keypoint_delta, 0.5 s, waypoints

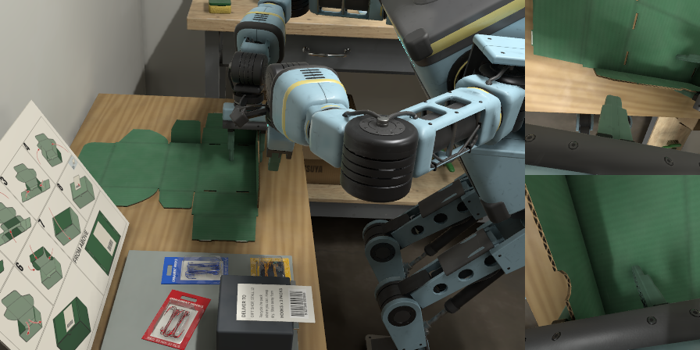R -5 714 1205, -1 99 -13, -100 -1 -2, 55. L 53 625 1027, -7 96 26, 0 -26 97, 0. Base. Camera 1450, 3 54 84, 100 -5 0

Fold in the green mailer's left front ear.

R497512500510498500501502500 L489576500501499500501499500
